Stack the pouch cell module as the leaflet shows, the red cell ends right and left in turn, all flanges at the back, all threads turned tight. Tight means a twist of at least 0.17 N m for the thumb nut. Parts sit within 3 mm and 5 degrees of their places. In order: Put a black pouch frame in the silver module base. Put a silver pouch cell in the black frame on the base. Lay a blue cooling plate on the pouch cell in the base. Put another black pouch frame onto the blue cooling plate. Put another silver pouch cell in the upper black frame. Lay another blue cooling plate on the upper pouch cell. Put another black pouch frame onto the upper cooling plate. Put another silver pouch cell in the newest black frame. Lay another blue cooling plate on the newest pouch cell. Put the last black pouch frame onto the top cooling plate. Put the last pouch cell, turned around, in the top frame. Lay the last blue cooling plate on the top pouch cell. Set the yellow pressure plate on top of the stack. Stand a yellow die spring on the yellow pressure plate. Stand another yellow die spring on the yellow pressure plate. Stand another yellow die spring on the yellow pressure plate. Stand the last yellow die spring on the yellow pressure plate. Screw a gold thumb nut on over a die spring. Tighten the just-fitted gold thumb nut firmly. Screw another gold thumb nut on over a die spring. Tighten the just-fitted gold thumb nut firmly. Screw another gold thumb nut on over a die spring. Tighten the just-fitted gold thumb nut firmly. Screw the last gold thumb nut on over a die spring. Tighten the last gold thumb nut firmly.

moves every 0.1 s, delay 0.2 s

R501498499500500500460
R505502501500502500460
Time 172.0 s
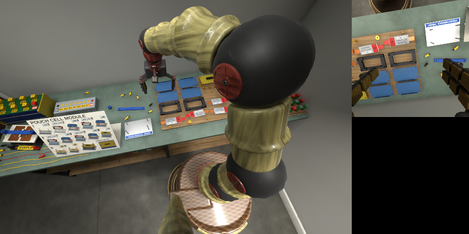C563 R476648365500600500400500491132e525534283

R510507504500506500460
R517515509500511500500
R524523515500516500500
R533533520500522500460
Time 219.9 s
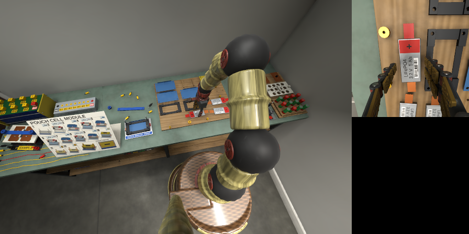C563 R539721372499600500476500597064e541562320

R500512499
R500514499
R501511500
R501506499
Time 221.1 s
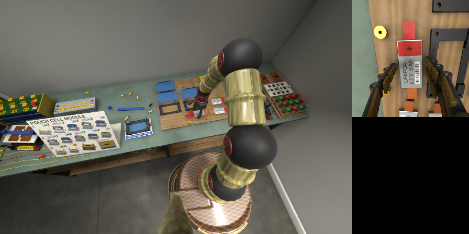C563 R539728372500600500476500597063e541566324

hold
hold
hold
R501490499500500500495
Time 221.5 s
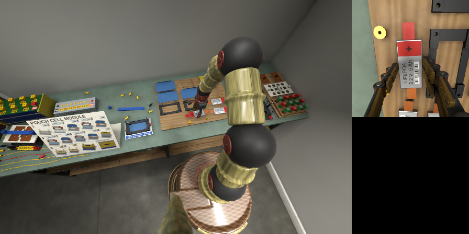C563 R539728373500600500476500597054e541566324

R500481498
R495470498
R488465496
R473466493
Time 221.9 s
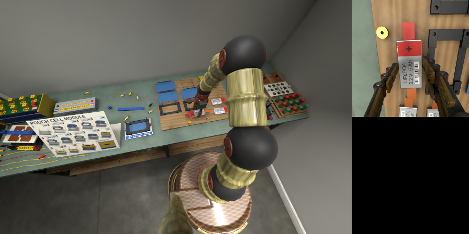C563 R538722372500600500476500597054e540561320

R458471488500500500500
R446473485
R439472484
R437474483
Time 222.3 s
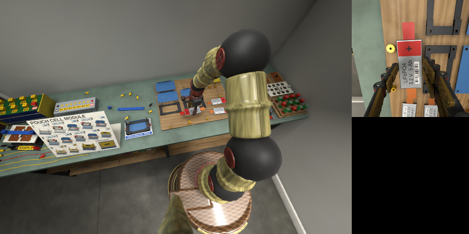C563 R522709368501600501476500597054e532553310

R436476483499501501500
R435481483
R433485483
R433491482
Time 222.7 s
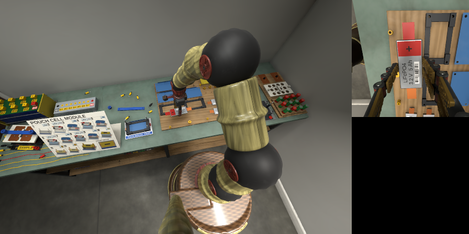C563 R496700362501600500477500597054e521548302

R432495482
R432498481500501502500
R432498481
R432498481
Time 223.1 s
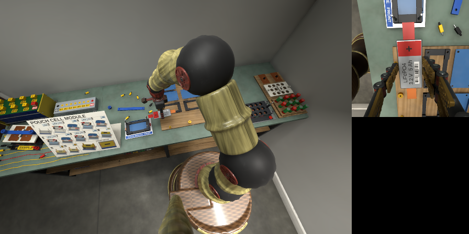C563 R467698355501600500478500597054e509550299

R433498482
R440500484
R449503486500501501500
R464509490
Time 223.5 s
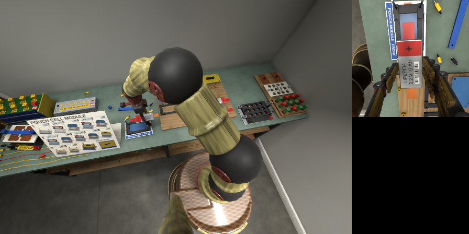C563 R441698348501600501478500598054e496555297

R478515494
R491519497
R498516499
R501509499
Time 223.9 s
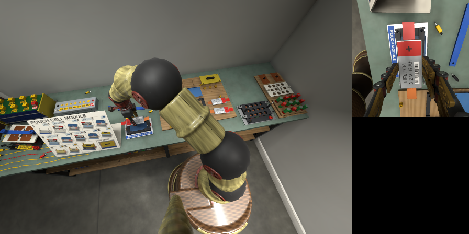C563 R430704345501600500479500598054e488560298

hold
hold
hold
R501506499
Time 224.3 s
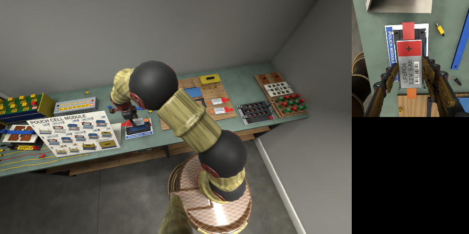C563 R429706345500600500479500598054e487562298

R501514499
R502525499
R501528500
R502526499
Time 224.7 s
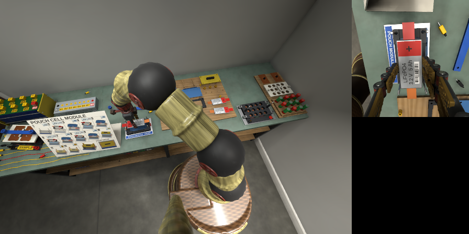C563 R429712345500600500479500598054e484565300

R501516500
R501507499
hold
hold
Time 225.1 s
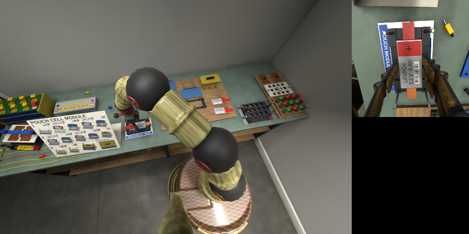C563 R430721345500600500479500598054e482571303

hold
R501499499
R502502499
R502503499
R501503500
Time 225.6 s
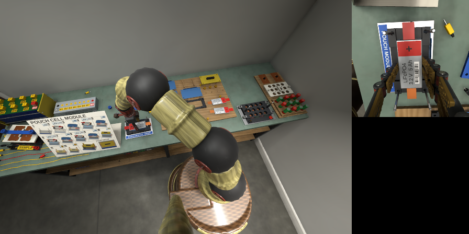C563 R429722345500600500479500598054e481571303

R501503500
R501504499
R501502499
R501499499
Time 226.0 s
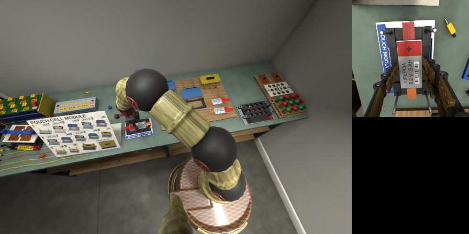C563 R430724345500600500479500598054e480573304

R501498499
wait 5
R501498499500500500510
R501498499500500500507
hold
hold
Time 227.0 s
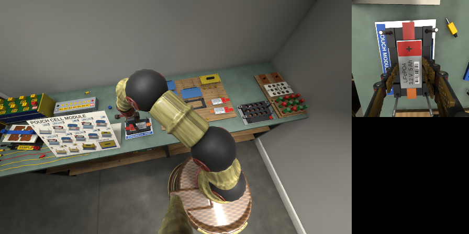C563 R430725345500600500479500598054e480573304

hold
hold
hold
hold
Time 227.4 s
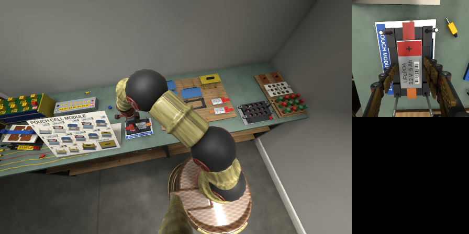C563 R430725345500600500479500598061e480573304

R501490499
R501481499
R501468500
R502461499
R504453502
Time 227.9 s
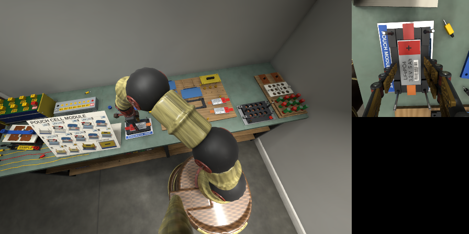C563 R430718345500600500479500598061e483568302

R508453505500500500539
R518464513
R529478520
R540489530
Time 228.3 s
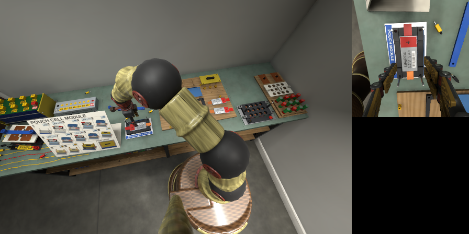C563 R433701348500600501479499598061e491558298

R548495536
R554499539
R556498540
R556498541
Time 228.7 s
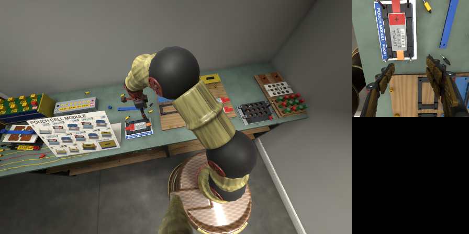C563 R452699362499600500479500598080e501556304

R555498541
R555500541
R555502541
R555507541
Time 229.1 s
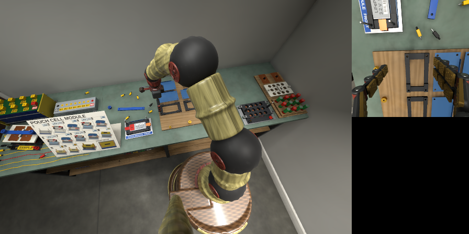C563 R474699379499600500479500598100e511557312

R555511540501501499500
R554515540
R553519539
R553522538
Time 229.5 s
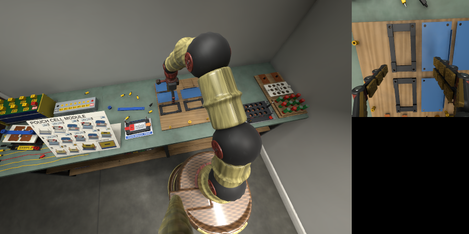C563 R496703396499600500480500598100e521562323

R552523538
R550522536
R546520534
R538517528
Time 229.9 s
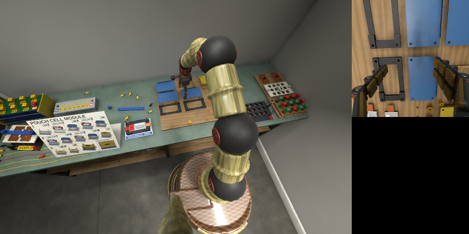C563 R517713411499600499480501598100e530573335

R529515521
R517513512
R508511505
R502507501
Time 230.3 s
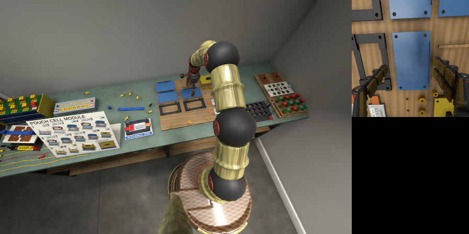C563 R529720421500600499480500598100e536581341

hold
hold
hold
R501505499
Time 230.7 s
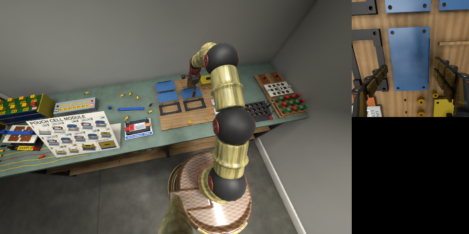C563 R530722421500600500480500598100e536583342

R501512499
R501516498
R500512499
R500507498
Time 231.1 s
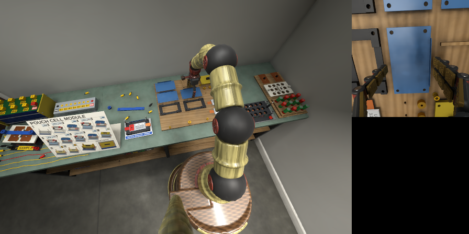C563 R530727421500600500480500598100e536586344

R501502499
R501499499
hold
R501498499500500500488
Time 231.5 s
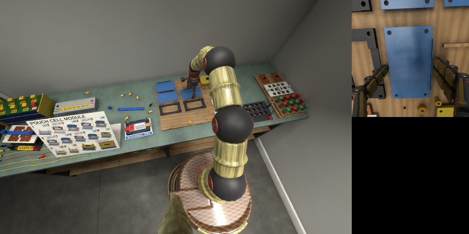C563 R530729421500600500480500598100e536587345

hold
hold
hold
hold
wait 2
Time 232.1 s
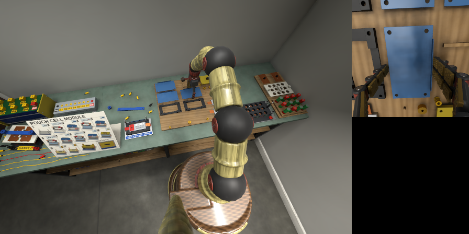C563 R530729421500600500480500598094e536587345

hold
hold
R500499499500500500490
hold
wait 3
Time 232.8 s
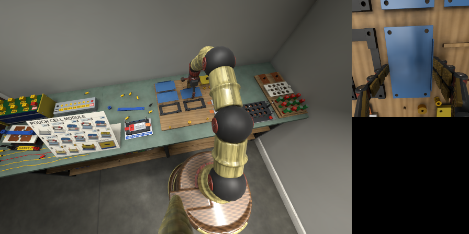C563 R530729421500600500480500598094e536587345

hold
hold
R501491499
R501482498
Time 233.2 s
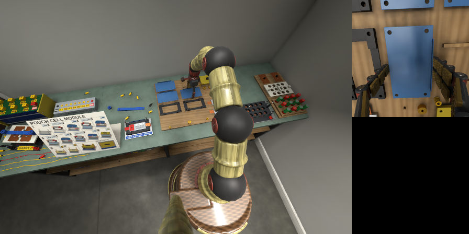C563 R530729421500600500480500598093e536587345

R497470496
R491466491
R479469483
R467476474
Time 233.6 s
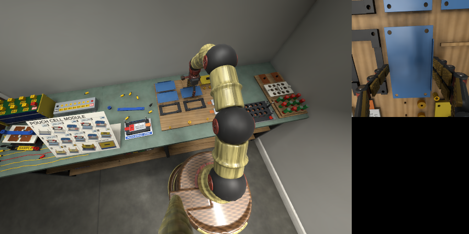C564 R529721420500600500480500598093e535580340

R456479466
R450478462
R448478459499500501500
R449478459
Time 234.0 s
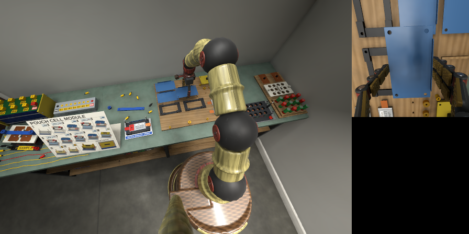C563 R514711409501600501480499598093e526569331

R448480459
R447483459
R446487458
R446490458
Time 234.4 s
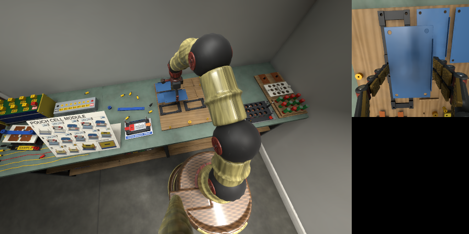C563 R492703393500600501480499598093e517561319

R446494457
R445497457
R445499457499499501500
R445498457
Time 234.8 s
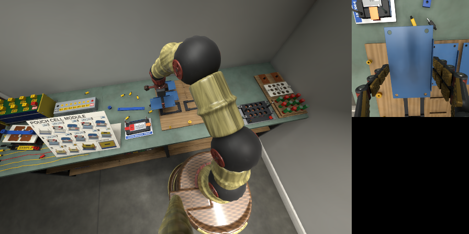C563 R469700376501600501480499598093e507557310

R446498457
R447498458
R452499462
R458501467
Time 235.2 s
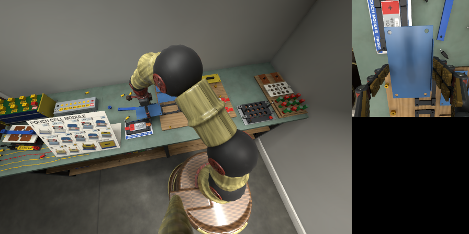C563 R446700358501600500479500598093e496558302

R470507476
R481513485
R492517493
R498515498
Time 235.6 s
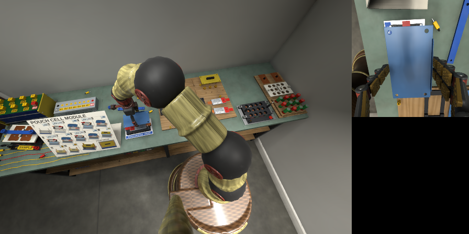C563 R431702347500600500479500598093e488561298

R501508500
hold
hold
hold
